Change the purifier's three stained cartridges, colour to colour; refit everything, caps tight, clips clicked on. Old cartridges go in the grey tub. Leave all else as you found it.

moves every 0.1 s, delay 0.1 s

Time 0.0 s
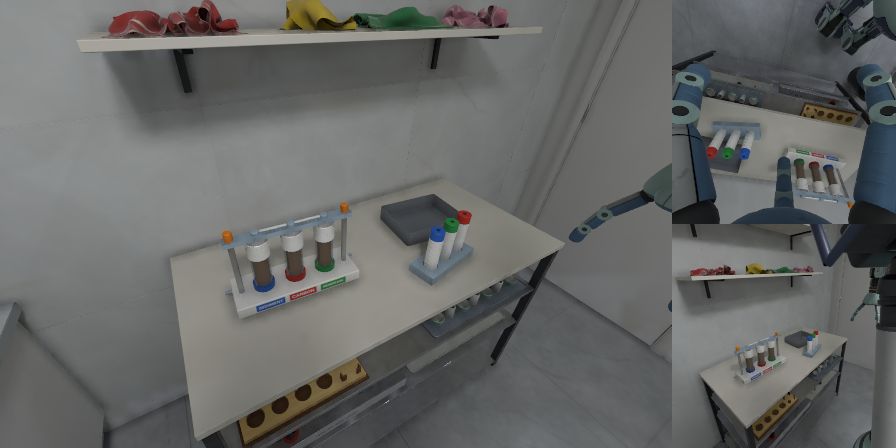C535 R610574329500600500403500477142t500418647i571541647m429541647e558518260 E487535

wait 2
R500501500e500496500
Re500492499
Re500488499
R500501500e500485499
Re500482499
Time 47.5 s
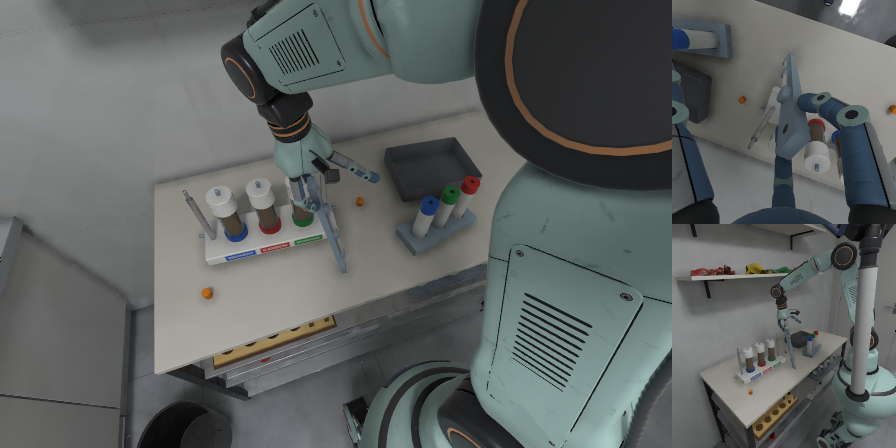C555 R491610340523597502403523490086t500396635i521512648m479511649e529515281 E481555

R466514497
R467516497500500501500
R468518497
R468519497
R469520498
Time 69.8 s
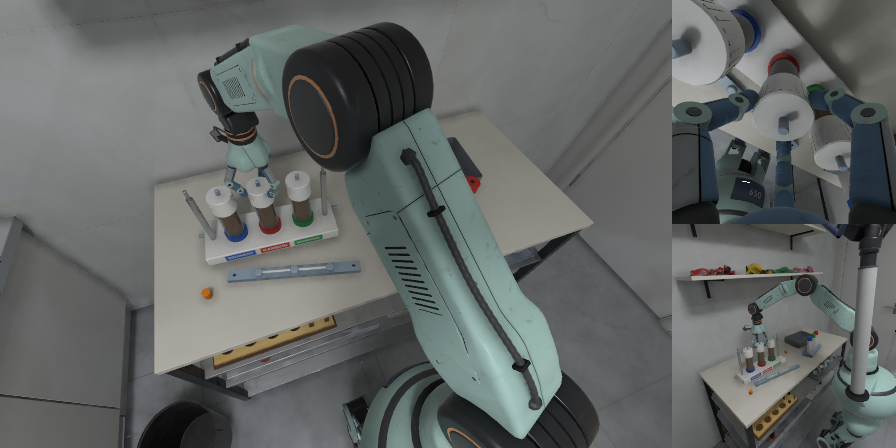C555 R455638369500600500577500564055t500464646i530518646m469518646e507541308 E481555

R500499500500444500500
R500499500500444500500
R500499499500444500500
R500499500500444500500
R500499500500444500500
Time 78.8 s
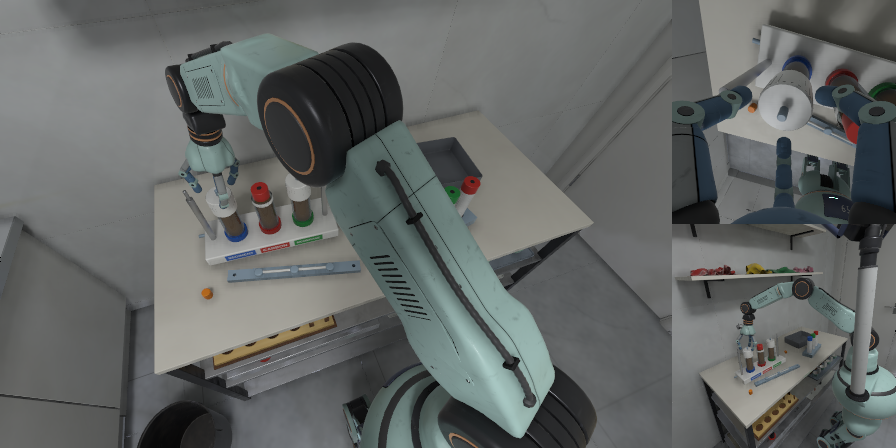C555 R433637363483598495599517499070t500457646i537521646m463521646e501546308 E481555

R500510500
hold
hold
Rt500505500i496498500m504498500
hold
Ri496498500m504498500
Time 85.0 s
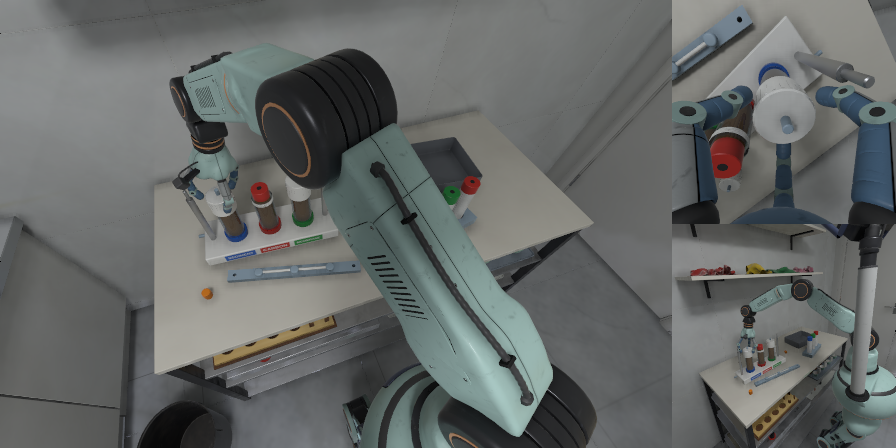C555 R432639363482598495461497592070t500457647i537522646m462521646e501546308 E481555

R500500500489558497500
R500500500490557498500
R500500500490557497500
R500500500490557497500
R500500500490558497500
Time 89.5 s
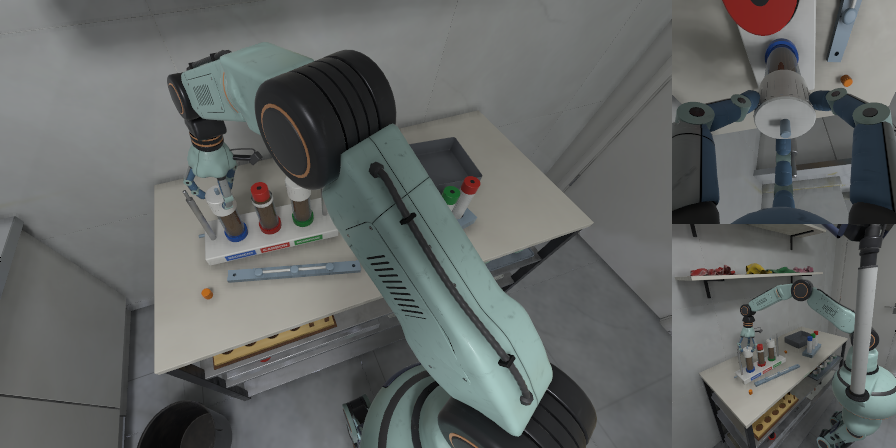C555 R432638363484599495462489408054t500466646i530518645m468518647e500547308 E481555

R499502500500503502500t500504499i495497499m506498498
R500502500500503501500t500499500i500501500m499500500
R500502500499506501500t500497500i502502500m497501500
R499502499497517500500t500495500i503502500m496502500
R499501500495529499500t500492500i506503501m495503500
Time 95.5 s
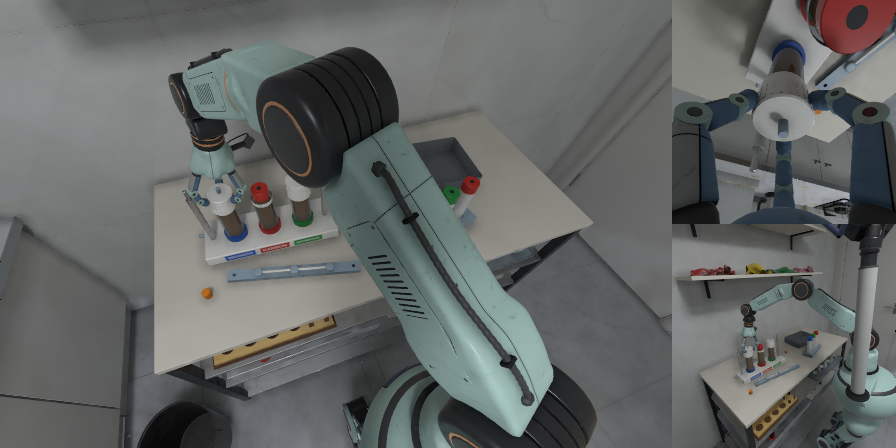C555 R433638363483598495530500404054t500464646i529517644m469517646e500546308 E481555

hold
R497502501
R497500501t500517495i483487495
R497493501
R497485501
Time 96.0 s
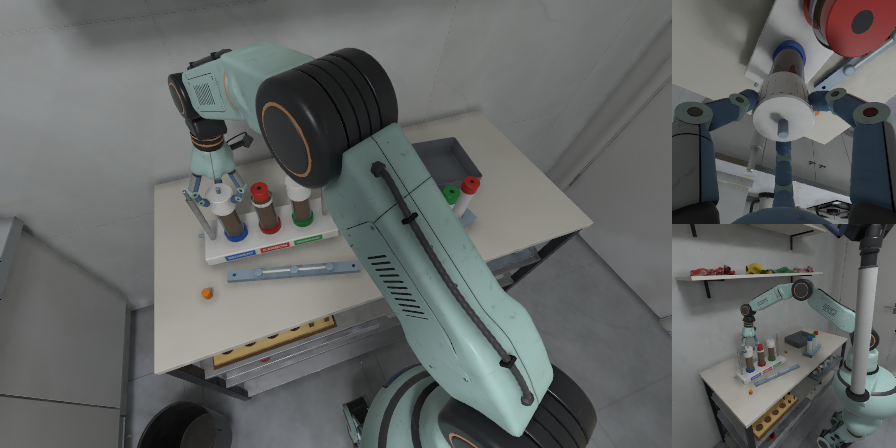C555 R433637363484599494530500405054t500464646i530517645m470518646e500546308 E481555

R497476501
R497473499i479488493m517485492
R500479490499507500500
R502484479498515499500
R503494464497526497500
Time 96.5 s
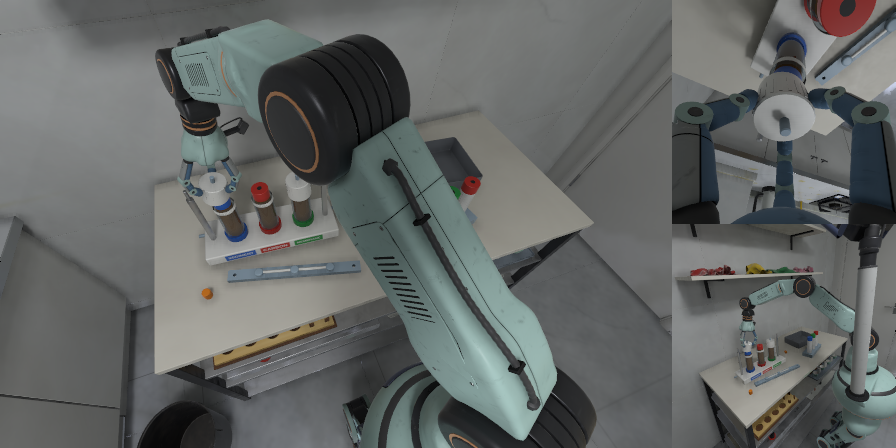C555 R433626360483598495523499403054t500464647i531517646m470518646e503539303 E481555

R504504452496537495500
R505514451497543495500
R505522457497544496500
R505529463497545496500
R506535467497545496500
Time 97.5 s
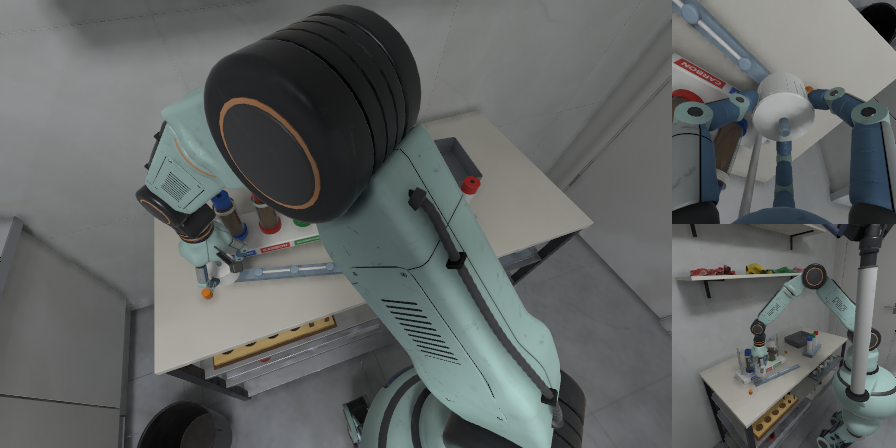C555 R440656319496600505403497475054t500464647i530517646m470518646e497534288 E481555

R504545479500516500500
R503537488500508500500
R501527497
R500518500i481489493m518485492
R500512500
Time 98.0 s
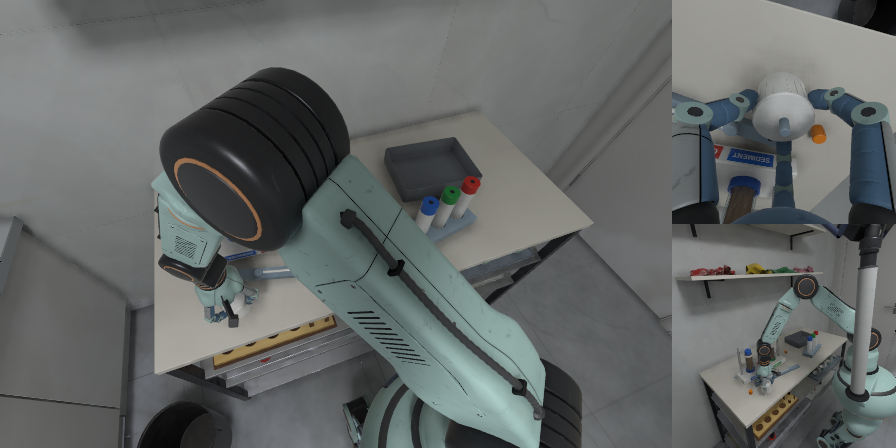C555 R441676312498600506400498496054t500464647i530517646m470518646e488543289 E481555

R500506500
hold
Rt500518494i484490495m520487492
hold
Rt500514496i488492497m515491495
Rt500505499i496497499m505497499
Rt500499500i501501500m499500500
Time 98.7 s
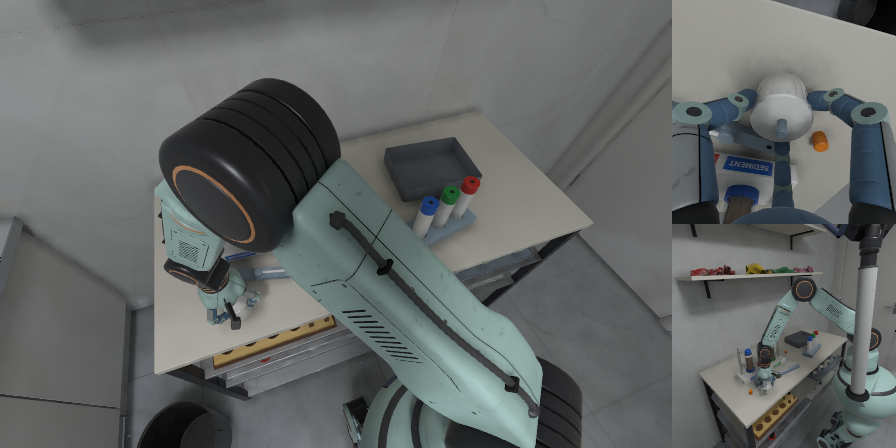C555 R441678312497600505400498496055t500463647i529516645m468516646e488544290 E481555

Rt500497500i503502500m497501500
Rt500495500i504502500m496502500
Rt500495500i506504501m496504500
Rt500497500m497504500
hold
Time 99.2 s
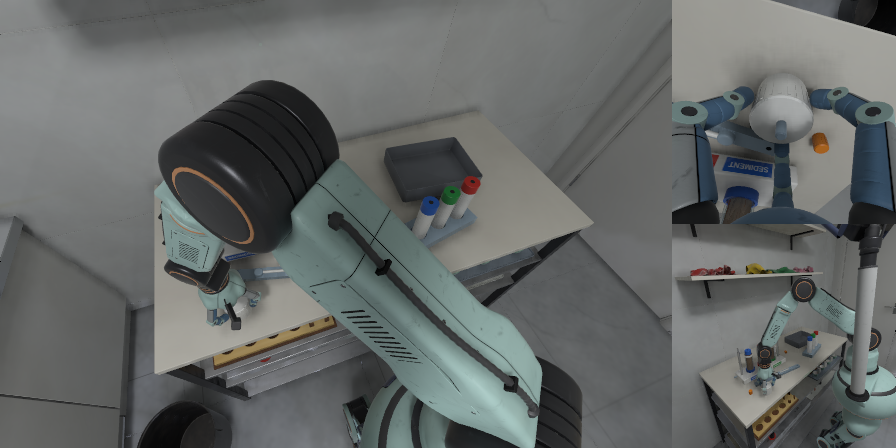C555 R441679312498600506400498496066t500457647i534520646m463519646e488544290 E481555

Ri502501501
hold
hold
R500487500
R501473502500502500500
R506463508500513500500
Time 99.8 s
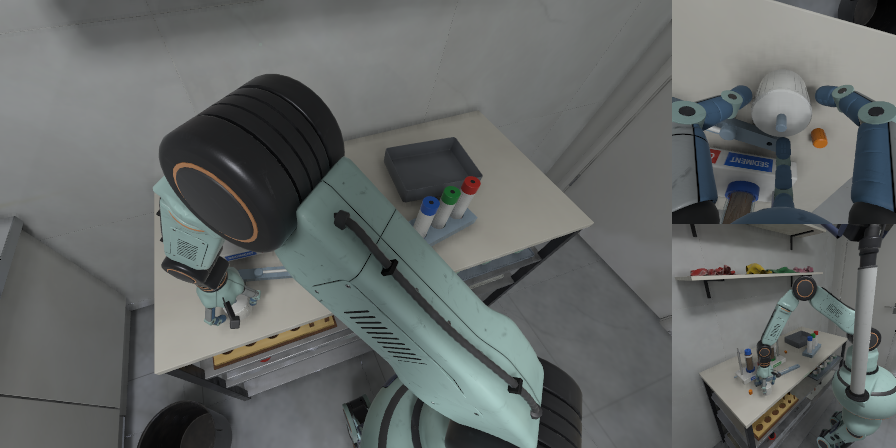C555 R441673312498600506400498497070t500457647i537521647m462521646e490540289 E481555

R511460517499525500500
R515461525499536500500
R518465530500543499500
R518468531501546499500
R517470530501547499500
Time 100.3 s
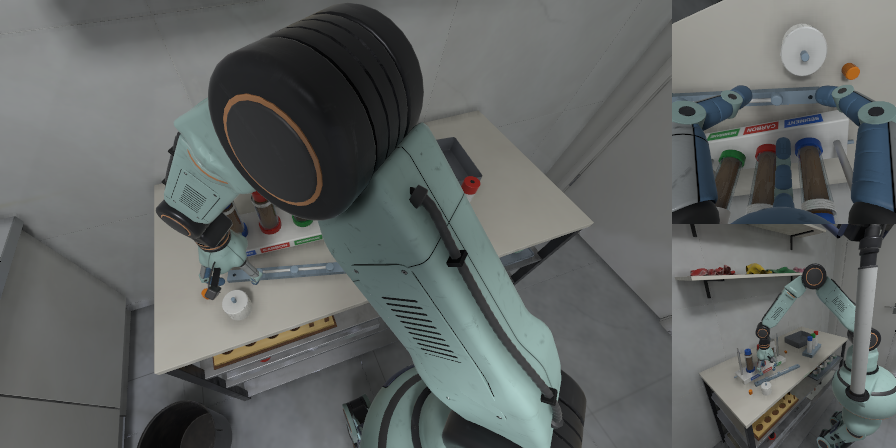C555 R449653325502600506421498561070t500457647i537521647m462521646e503531289 E481555

R516473529501547499500
R515474529502547499500
R515476528503546499500
R515477527504546499500
R515479528504546499500
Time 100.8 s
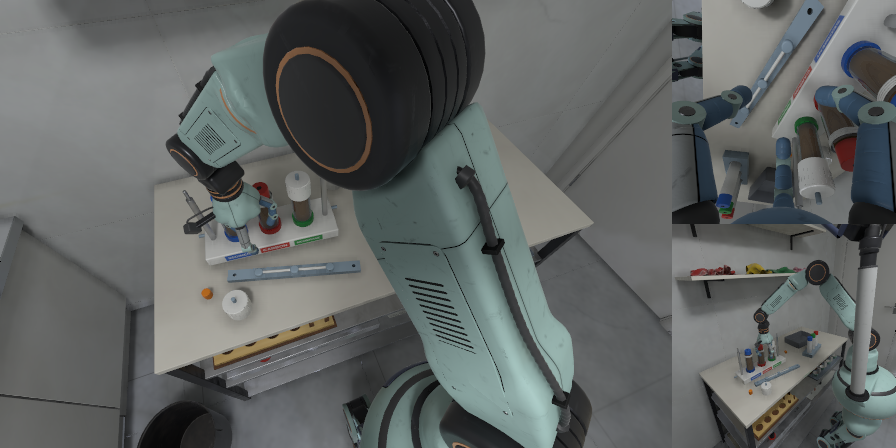C555 R458638341508600505499495600070t500457647i537521647m462521646e510528293 E481555

R515480529505546499500
R516482529505546499500
R517485530506546500500
R519487533506547499500
R520489535506546499500
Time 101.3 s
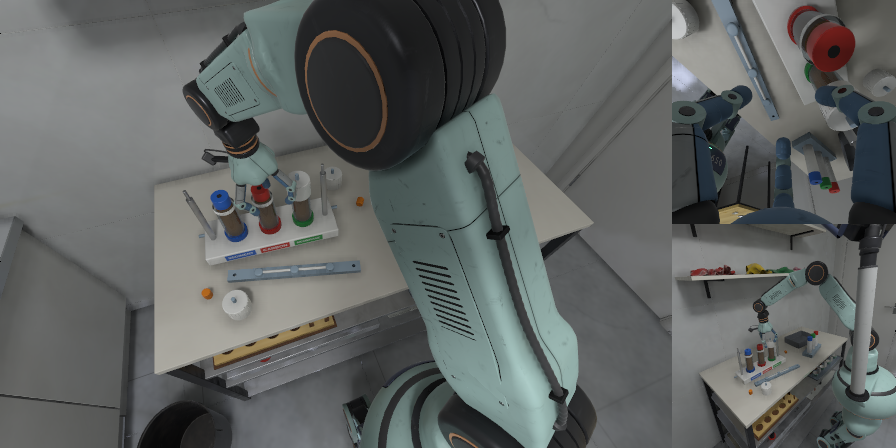C555 R467629358513599505577487563070t500457647i537521647m462521646e513530298 E481555

R521494536507544499500
R522499536507542499500
R518505529506529499500
R513509521504516499500
R507506510502507500500
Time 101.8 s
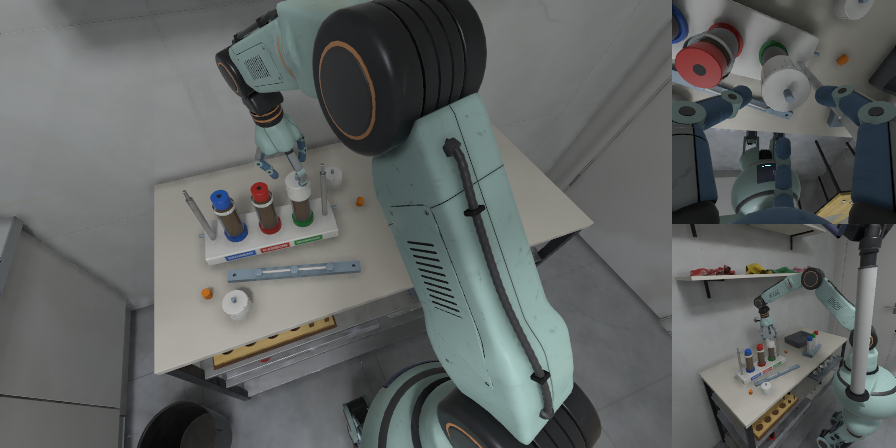C555 R477629375518598505598482504070t500457647i537521647m462521646e514535307 E481555

hold
R500500500
hold
R499502500
R499512499
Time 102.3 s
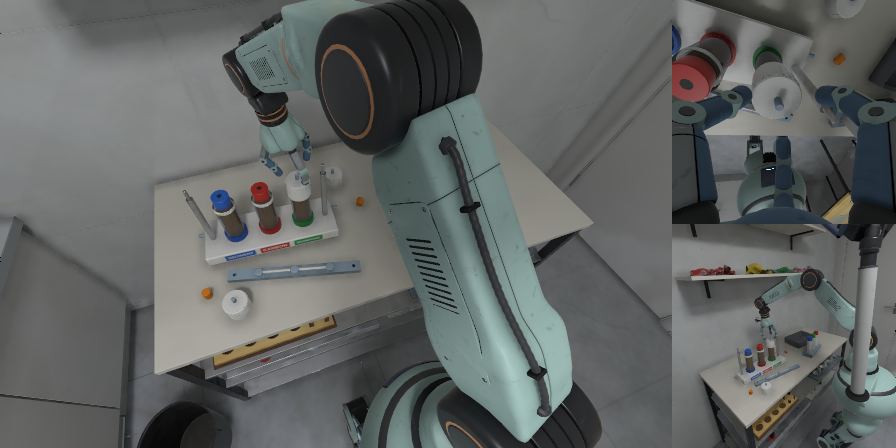C555 R478630376517598505598482502070t500457647i537521647m462521646e514536307 E481555

R498522499
R498523499
R499518500
R500511500
hold
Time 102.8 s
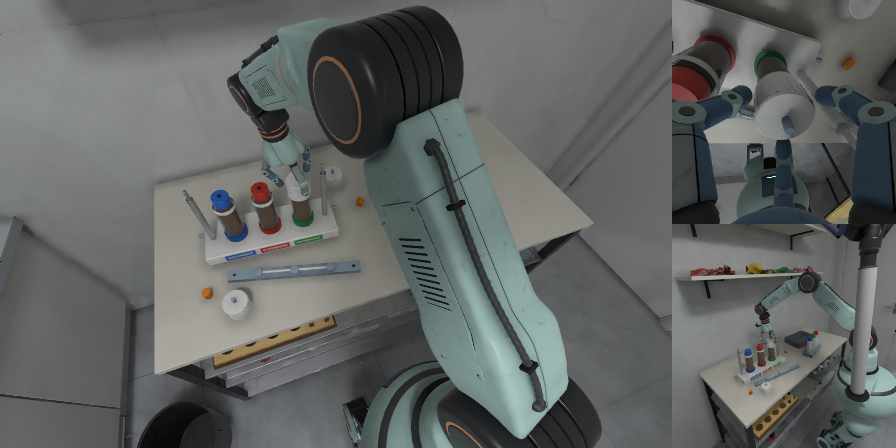C555 R477640376518598505598482502070t500457647i537521647m462521646e512539310 E481555

hold
hold
Rt500505500i496497500m504498501
hold
Rt500505500i495497500m504498501
Rt500506500i495498500m505498500
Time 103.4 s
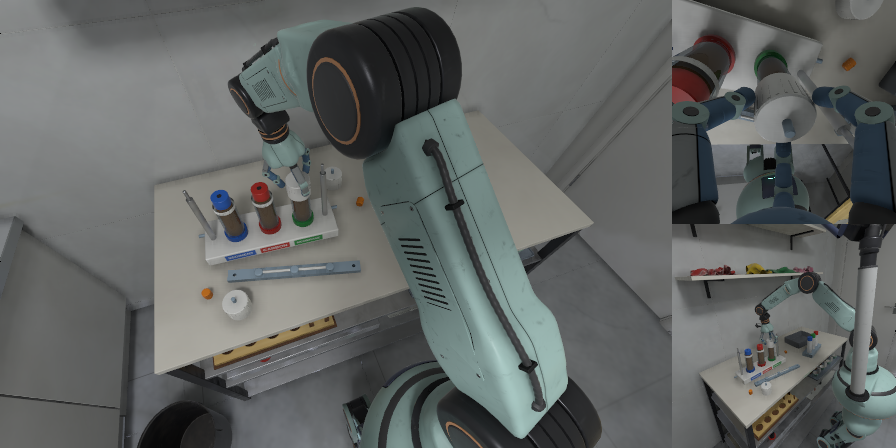C555 R477640376517598505598482502062t500461647i534519647m466519647e512539310 E481555

Rt500506500i495498500m505498500
Rt500506500i499500500m505497500
Rt500504498i494497498m505497498
Rt500510496i486492495m513492495
R501500500t500516494i478487491m521488491
Rt500517494i477487491m522488491
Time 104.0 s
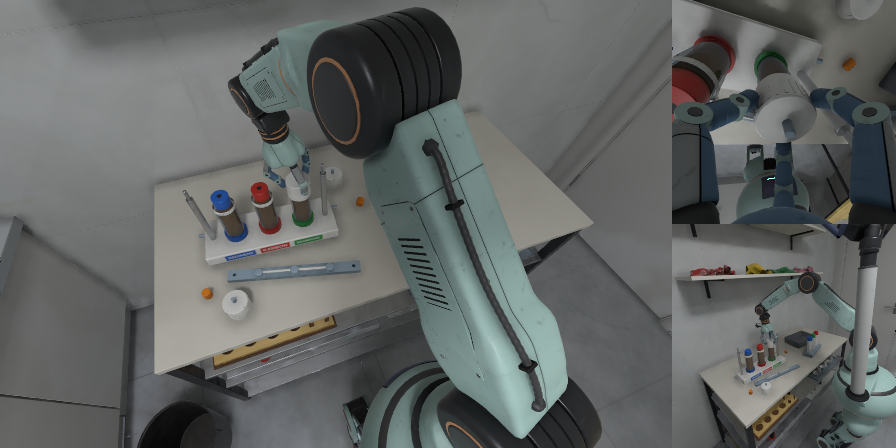C555 R477640376517598505598482502055t500465646i531518646m469517646e512539310 E481555

Rt500517495i478488492m521489492
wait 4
R500498499
hold
hold
R501498499497487499500
R500498499495472498500
R500498499493460498500
R500498499491451497500i482485492m525493492
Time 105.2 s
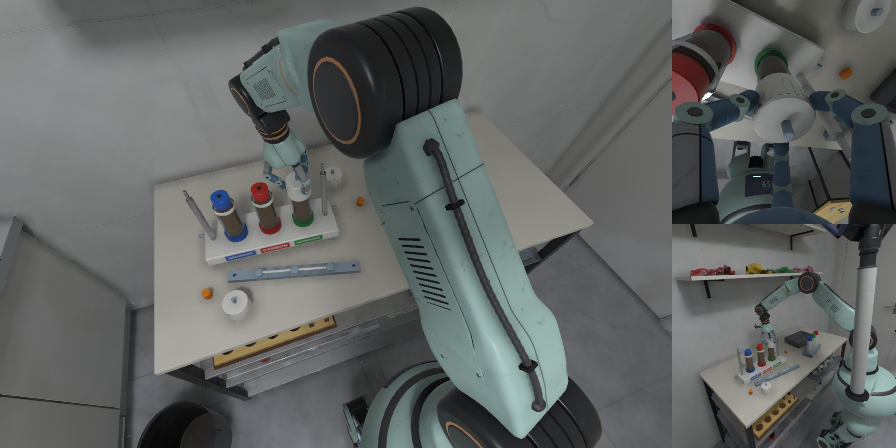C555 R477640376517598505594482529055t500465646i529520646m467515647e513539309 E481555

R500498499490446497500
R501498499490446497500
R501498499490447496500i483485494m526491490
R500499499490447496500
R500499499489447496500
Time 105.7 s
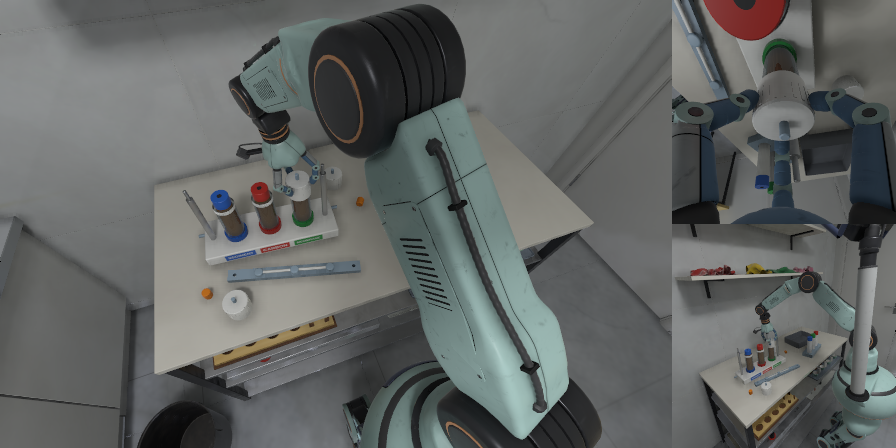C555 R477639376517598507525489596055t500465646i529517645m467516647e513538309 E481555

R500498500489447496500
R500499500490448495500
R500499500490448495500i482489495m525492490
R500500500490448495500
R500500500490448496500
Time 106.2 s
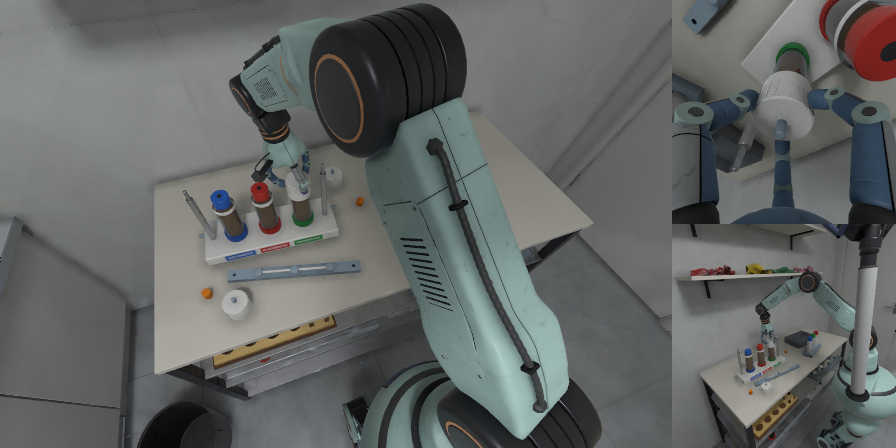C555 R477639376516599506431507572054t500464647i531516645m468516647e513538310 E481555

R500500500490448496500
R500500500491447495500
R500500500491447495500t500518494i479491494m522492492
R499500499491447495500
R499501499491447495500
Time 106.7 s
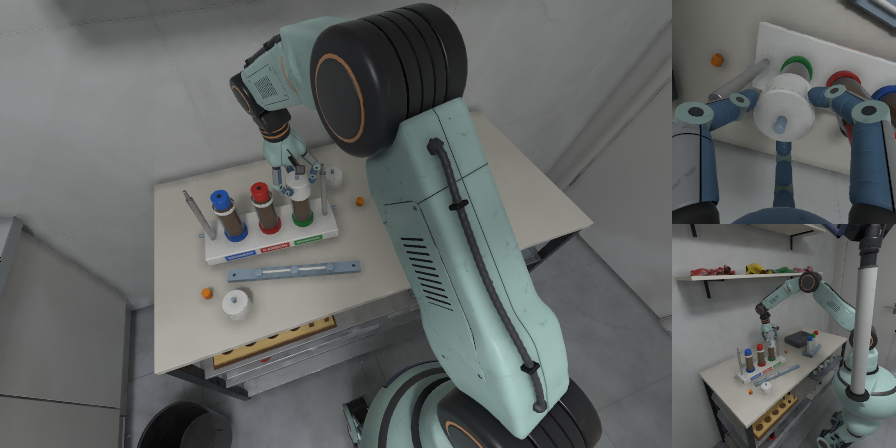C555 R477639376516599506404517479055t500464647i533516646m470517645e513538309 E481555

R500501499490448495500i477490492m520492494
R500501499490448495500
R500501499491451496500
R500501499494469497500
R500501499497489498500i476489491m518491495
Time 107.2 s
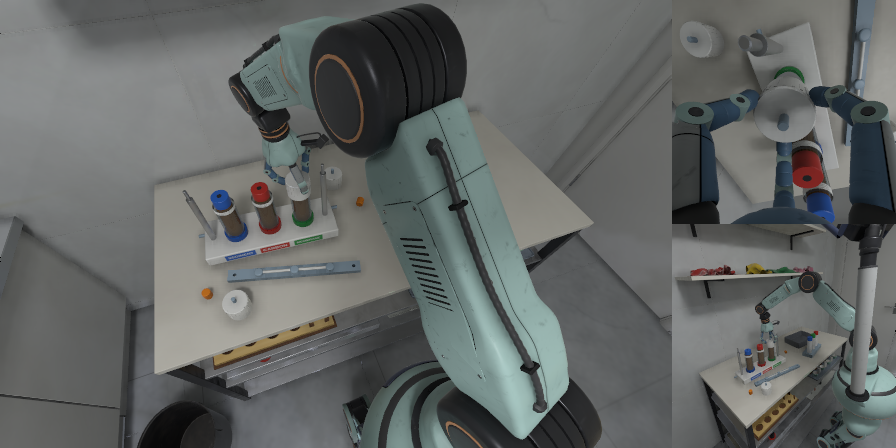C555 R477638376516599506461512409054t500465647i533516647m471517644e513538309 E481555

hold
hold
R500502499500502498500t500513496i481492494m514493497
R500502499500503498500t500505499i493497499m505498500
R500501499500503498500t500499500i501501500m499500500
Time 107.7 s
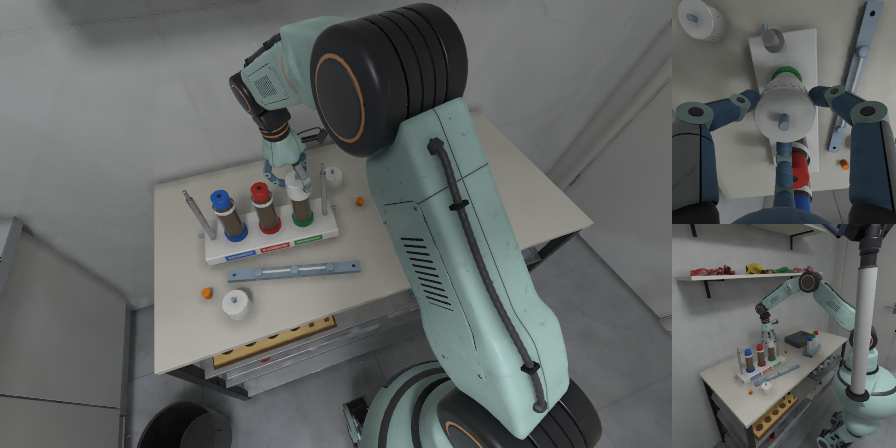C555 R477638376516599506464511408055t500465646i533516648m471517644e513538309 E481555

R500501499500506498500t500497500i503502500m498501500
R500501499502517499500t500495500i504503499m496502500
R501501500505529501500t500494500i505504499m493504501
R501500500508542502500t500494499i502503499m493504501
R500500500509552502500t500497500m496502502
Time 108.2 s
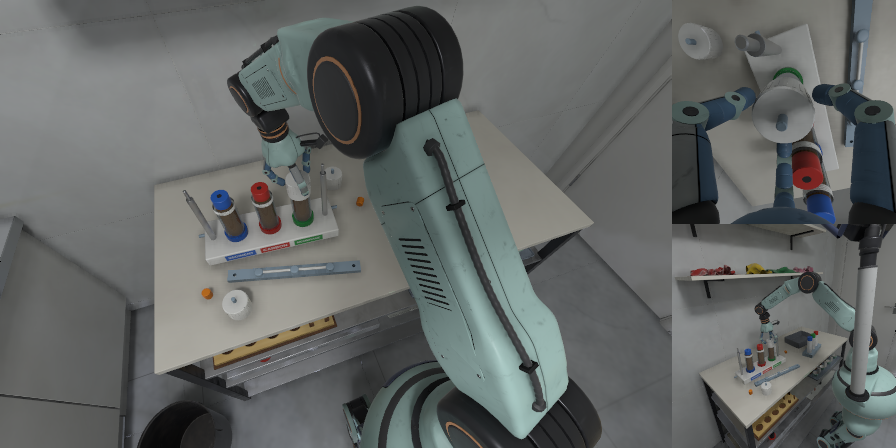C555 R477639376517598505435515425067t500458647i538520647m465520645e513539310 E481555

R499500500510557503500i499501500m499500501
R499500500511558503500t500501501
R500500500510557503500t500501500
R501500500510558503500
R501500500510557503500
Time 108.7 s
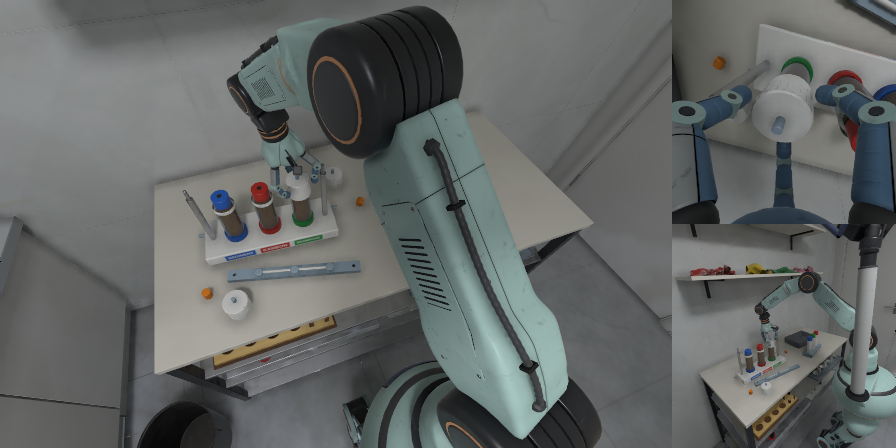C555 R477639376517598505404516525070t500457647i538521647m463521647e512539310 E481555

R500500500510557503500
R500500500510557503500
R500500500511557503500
R500500500511558503500
R500500500510558503500
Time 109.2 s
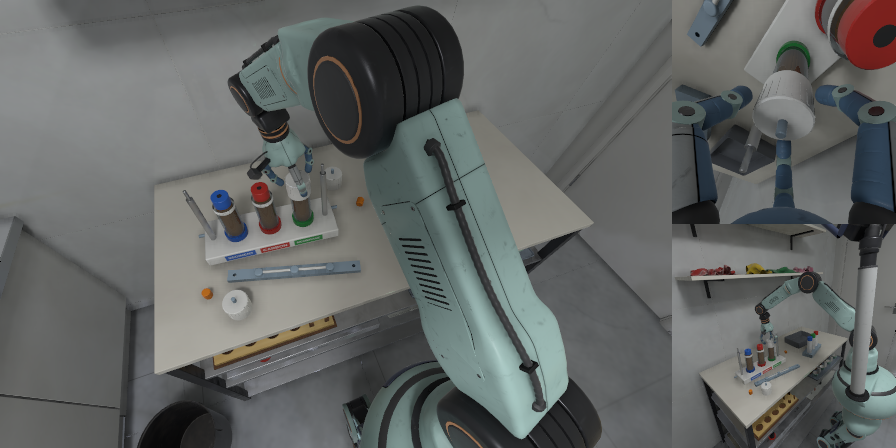C555 R477639376517598505478498598070t500457647i538521647m463521647e513539309 E481555

R500500500510558503500
R500500500510557503500
R500500500510557503500
R500500500511557503500
R500500500511557503500
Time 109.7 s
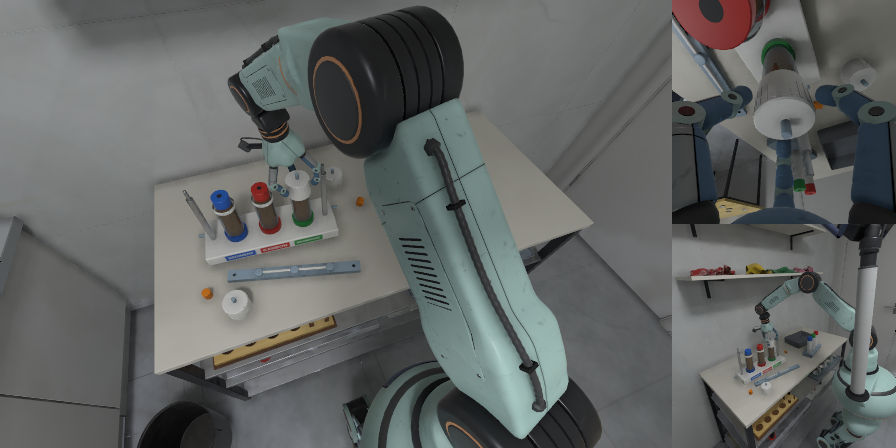C555 R477639376517598505577483562070t500457647i538521647m463521647e513539310 E481555

R500500500510553502500
R500500500506534501500
R499500500502512501500
R500500500
hold
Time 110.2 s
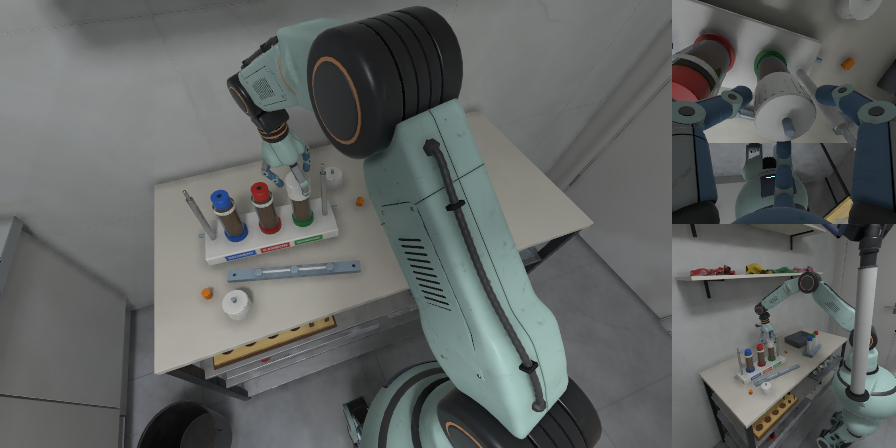C555 R477639376517598505598482503070t500457647i538521647m463521647e513539310 E481555

hold
hold
hold
R499501500
hold
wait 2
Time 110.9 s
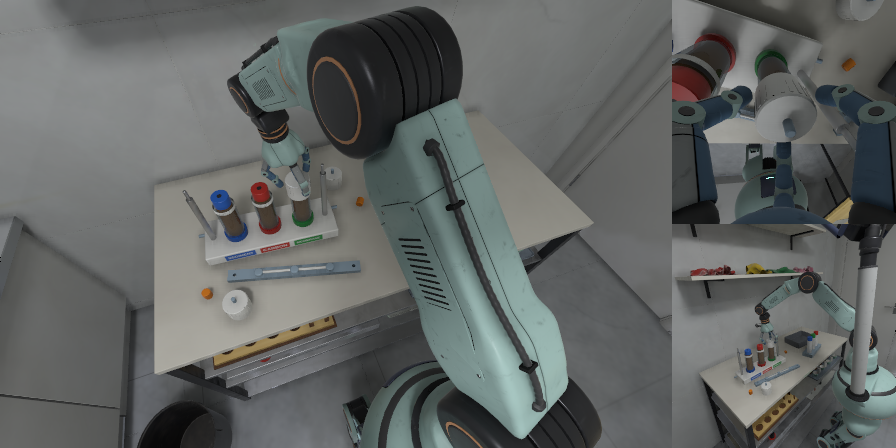C555 R477639376517598505598482503070t500457647i538521647m463521647e512539310 E481555

R500500500500499500500t500505500i495498500m504498500
R500500500500498500500
R500500500499498500500t500505500i495498500m504498500
R500500500499498500500t500505500i495497500m504498500
R500500500499497500500t500505500i499499500m504498500
R500500500499494499500t500505500m504497500
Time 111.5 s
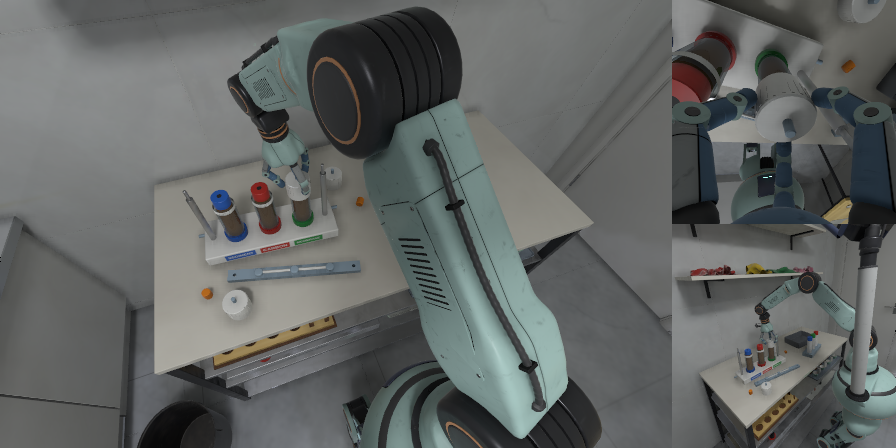C555 R477639376517598505598482507059t500463647i533519647m467519647e512539310 E481555

R500500500498484499500t500503499i495497498m504498499
R500500500495472499500t500509497i486492495m512494496
R501500500492459498500t500515495i479487492m520489492
R500500500491448497500t500516495i478487492m523488492
R500499500490443497500t500516495
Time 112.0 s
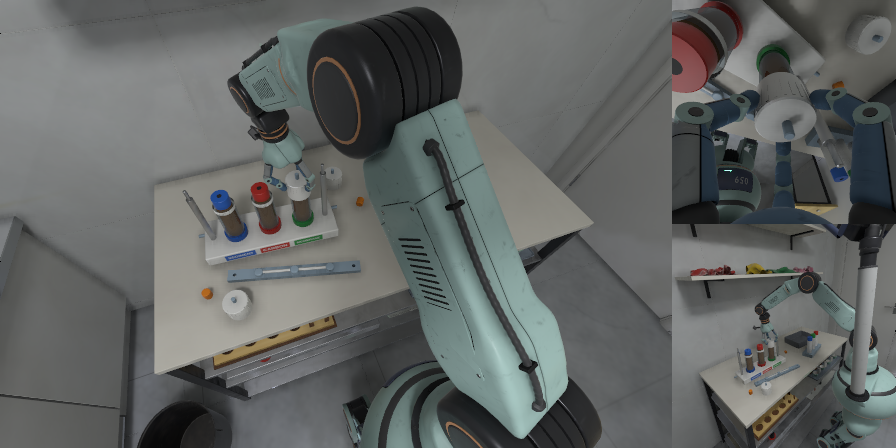C555 R477639376517598505581483557055t500466646i530518646m467517647e512539310 E481555

R500499500489443497500i481488494m524490491
R500499500489442496500i482488494
R501499500489443496500
R500499500489443496500i483488495m526492490
R500499500489443496500
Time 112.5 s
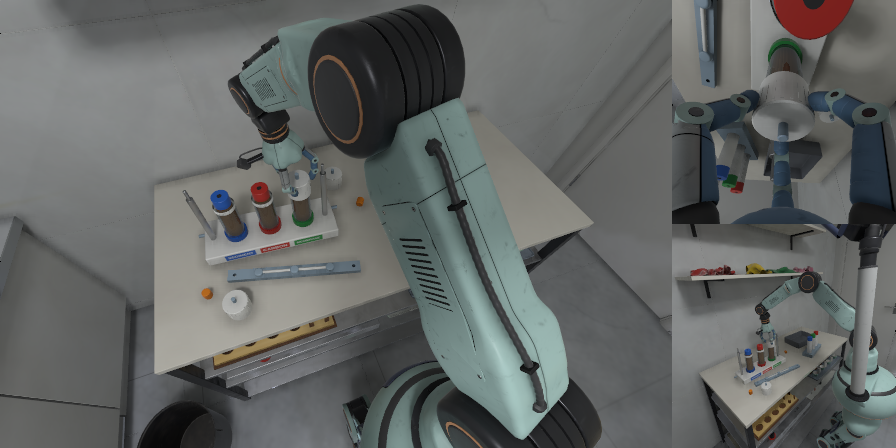C555 R477639376516598506485497599054t500465646i529517644m466516647e513538309 E481555

R500499500489443495500
R500500501489442495500
R500500501489442495500t500517494i482491495
R500500500490442495500t500518494m524493492
R499500500490443495500
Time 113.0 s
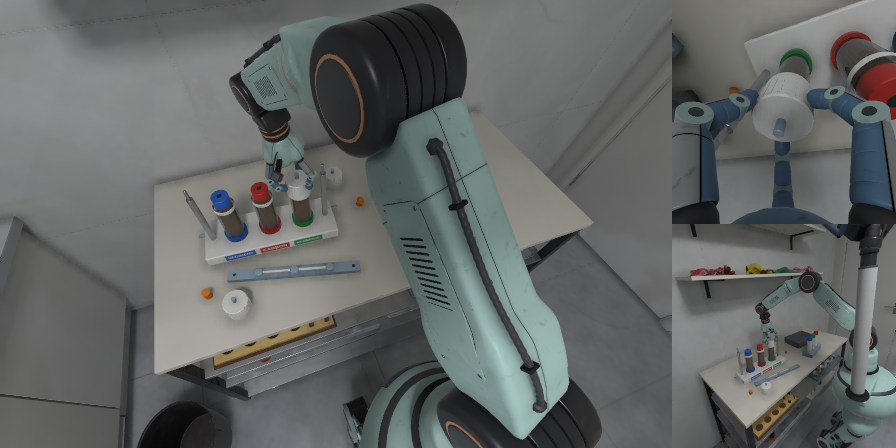C555 R477639376516599505406514532054t500464647i531515645m469516646e513538309 E481555

R499501500490443495500
R499501500489442495500
R499501500489443495500i478492494m520492494
R499501499490443495500
R500501499491446495500i475492492m518492495
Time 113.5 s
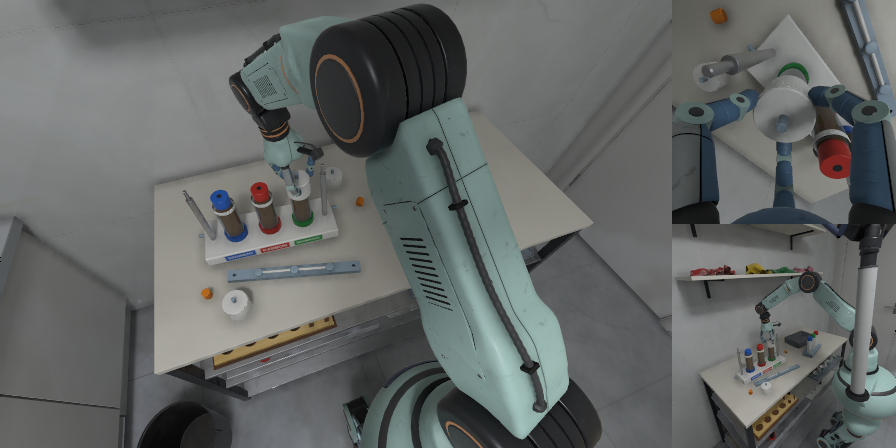C555 R477638376516599505431515430054t500465647i533516647m471517644e513538309 E481555

R500501499493466496500
hold
hold
R499502499500500498500
Ri475491490m518490495
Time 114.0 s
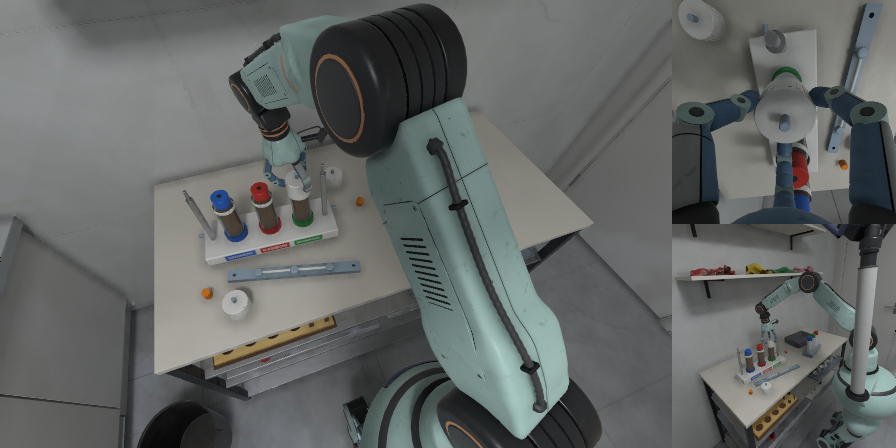C555 R477638376516599505465511407054t500466646i533517648m471518644e513538309 E481555

hold
Rt500513496i481493494m514493497
R500501499500501498500t500504499i493498499m505498500
R500501499500503498500t500499500i501501500m499501500
R499502499500504499500t500497500i503502500m498501500
R499501499500506499500t500495500i504503500m497502500
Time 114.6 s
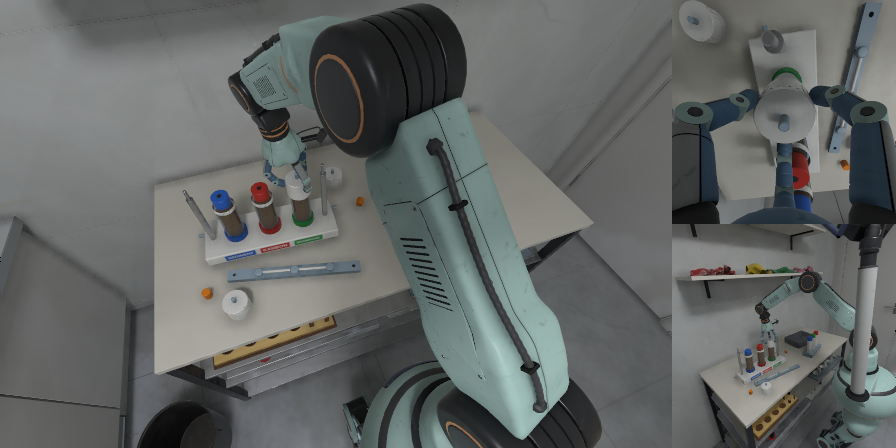C555 R477638376517598505463511408059t500463647i535517648m469519645e513538309 E481555

R500501499502516500500t500493500i505505499m493504501
R500500500505528501500t500493500i503503499m495503502
R500500500508542502500t500497500i501502499
R500500500510552502500m499500501
R500500500510557503500t500501500
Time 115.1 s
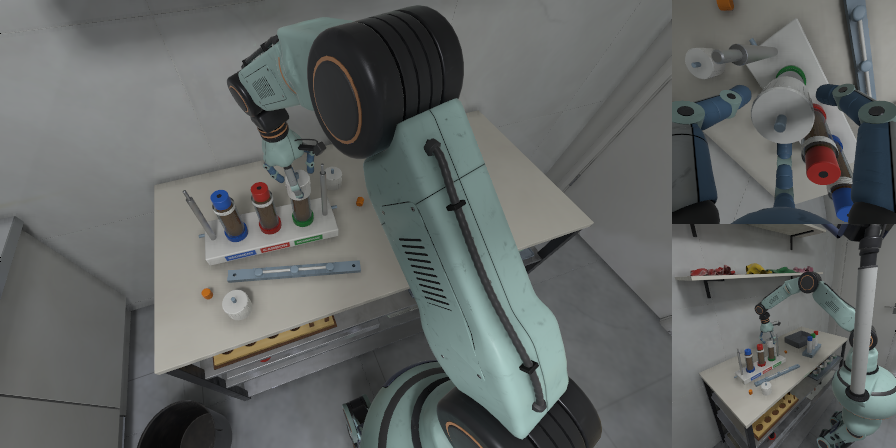C555 R477639376518598505416518449071t500456647i538521647m463522647e512539309 E481555

R500500501510557503500i499500500
R500500501510558503500
R500500500510558503500
R500500500511558503500
R500500500511557503500
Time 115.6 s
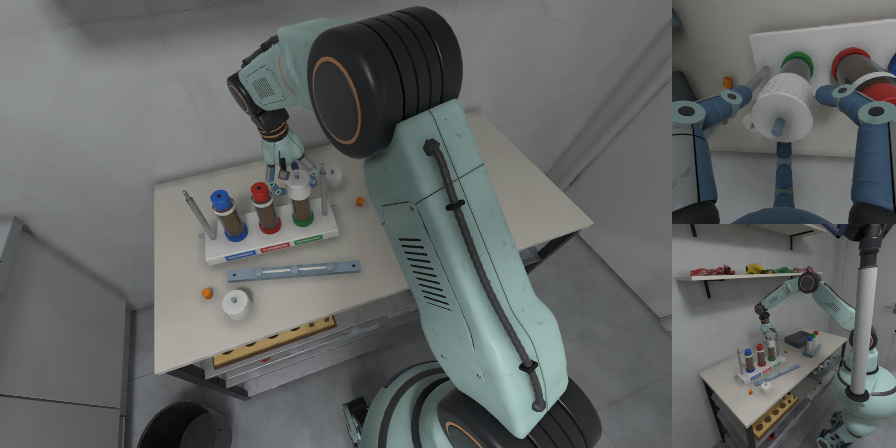C555 R477639376517598505417512554070t500457647i537522647m463521647e512539310 E481555

R500500500510558503500
R500500500510557503500
R500500500510557503500
R500500499510557503500
R500500500510557503500
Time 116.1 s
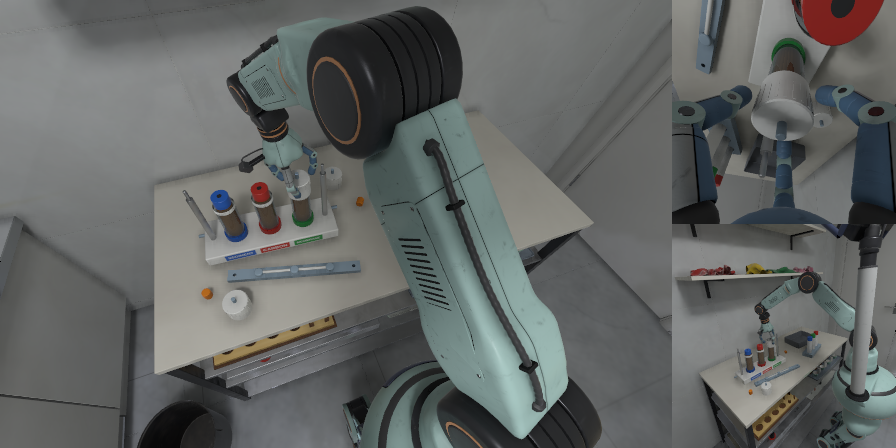C555 R477639376518598505510493599070t500457647i537522647m463521647e512539310 E481555

R500500500511557503500
R500500500511557503500
R500500500510557503500
R500500500510558503500
R500500500510553503500
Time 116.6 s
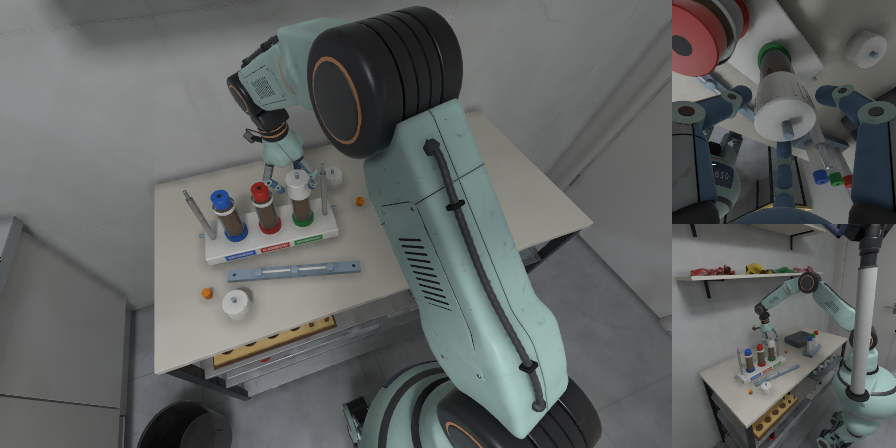C555 R477639376517598505592482534070t500457647i537522647m463521647e512539310 E481555

R500500500506533502500
R500500500502511500500
hold
R500500500500500500500
Rt500505500i495497500m504497500
R500500500500499500500
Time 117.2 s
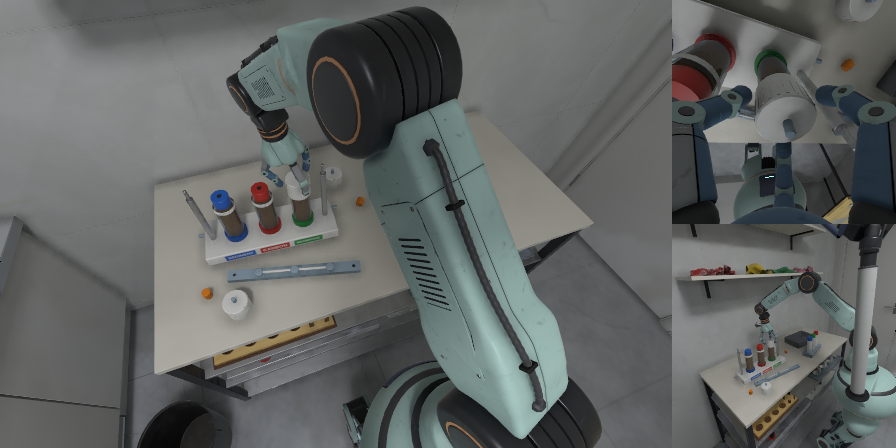C555 R477639376518598505598482504070t500457647i537521647m463521647e512539310 E481555

R500500500500498500500t500505500i495497500m504497500
R500500500499498500500t500505500i495497500m505498500
R500500500499498500500t500505500i495497500m505498500
R500500500500497500500t500505500i499500500m501500500
R500500500499494500500t500503499i495497498m505498498
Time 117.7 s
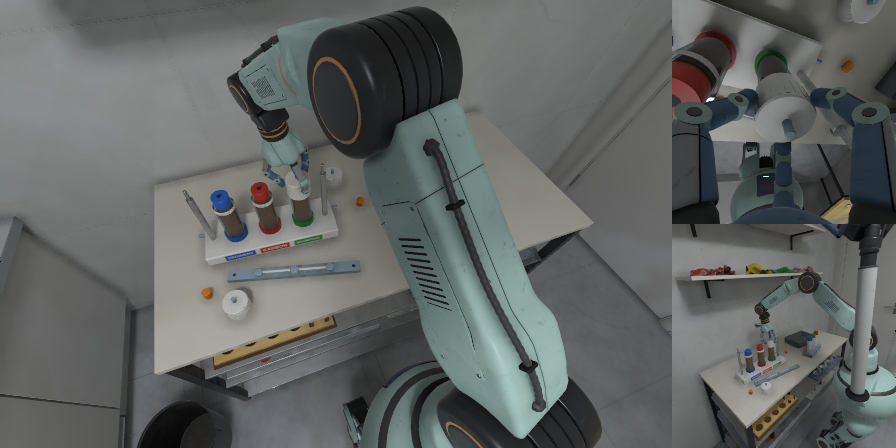C555 R477638376517598505598482508058t500464647i532519647m467518647e512539310 E481555

R500500500497484499500t500509497i487492495m513493496
R500500500495472498500t500515495i479487492m521489492
R500500500493459498500t500517494i478486491m523488491
R500499500491450497500t500516495i479487492
R500499500490446497500m524489491
